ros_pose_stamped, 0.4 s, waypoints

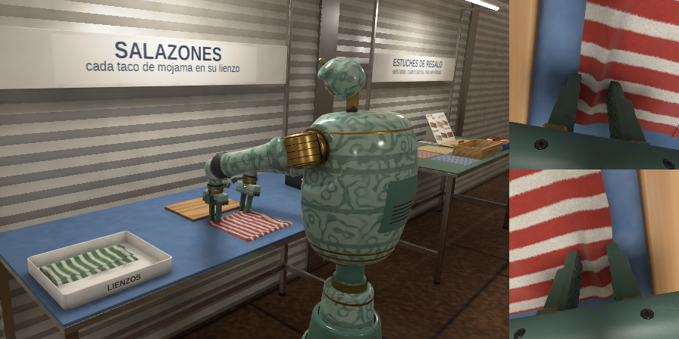R 585 -24 15, 0 21 -98, 100 4 1, 27. L 574 149 13, 1 0 -100, -100 -6 -1, 27. Base. Camera -756 1183 643, 71 -67 -24, -68 -73 2
right_pose: {position: {x: 0.5847, y: -0.0240, z: 0.0151}, orientation: {x: -0.690, y: -0.716, z: -0.075, w: 0.073}}
right_gripper: {position: 0.0269}
left_pose: {position: {x: 0.5742, y: 0.1495, z: 0.0134}, orientation: {x: -0.727, y: 0.686, z: -0.002, w: 0.004}}
left_gripper: {position: 0.0271}
base: {forward: 0.0000, left: 0.0000, turn_left: 0.000}

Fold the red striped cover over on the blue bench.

right_pose: {position: {x: 0.5813, y: -0.0239, z: 0.0105}, orientation: {x: -0.690, y: -0.716, z: -0.076, w: 0.072}}
right_gripper: {position: 0.0158}
left_pose: {position: {x: 0.5715, y: 0.1502, z: 0.0089}, orientation: {x: -0.727, y: 0.686, z: -0.003, w: 0.004}}
left_gripper: {position: 0.0154}
base: {forward: 0.0001, left: -0.0001, turn_left: 0.000}
